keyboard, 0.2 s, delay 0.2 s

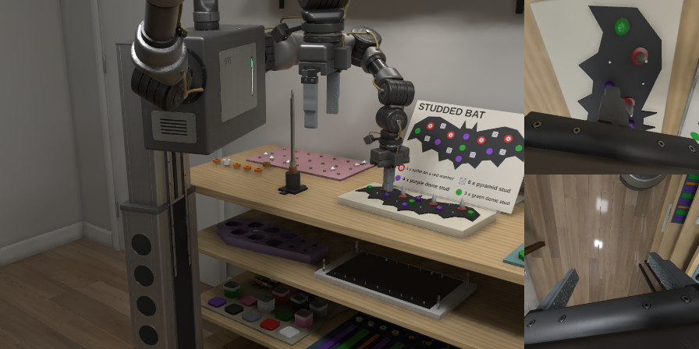R 98 228 1095, 0 100 0, 38 0 92, 110. L 368 620 1872, 0 100 0, 90 0 44, 0. Base. Camera 679, -1 29 96, 100 2 0

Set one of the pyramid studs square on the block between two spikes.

L> a4 r14 w35 q7 z15
